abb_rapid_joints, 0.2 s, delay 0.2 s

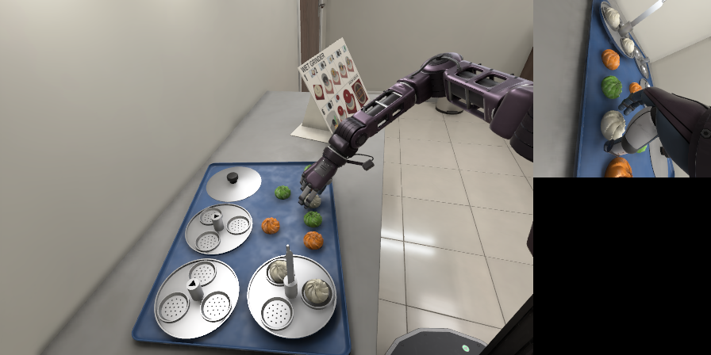R joints 96 87 -118 114 76 -28 -21, 441 -328 27, 25 -18 -95, 67 74 3, 54, tips 12 6 105, 20 73 106, 5 73 106, -8 34 55, -18 33 50. Torso joints 610. Base. Camera 486 258 555, 10 -79 -61, -99 -6 -9
MoveAbsJ [95.9,86.5,-118.0,114.5,76.0,-27.6,-21.0], vmax, fine, tool0;
g_MoveTo 54.4;
Set_thumb [12.5,5.8,104.6];
Set_index [19.6,73.1,105.7];
Set_middle [5.1,72.5,105.6];
Set_ring [-8.0,33.8,55.4];
Set_little [-17.9,32.9,49.8];
Set_torso [610.2];
Set_base [0.0,0.0,0.0];

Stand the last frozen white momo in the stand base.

MoveAbsJ [95.0,86.1,-118.4,113.9,75.2,-26.3,-20.6], vmax, fine, tool0;
g_MoveTo 26.0;
Set_thumb [12.5,16.2,104.6];
Set_index [19.8,64.3,104.9];
Set_middle [5.1,63.1,104.6];
Set_ring [-8.0,33.8,54.9];
Set_little [-17.8,33.1,49.2];
Set_base [0.0,-0.2,0.0];
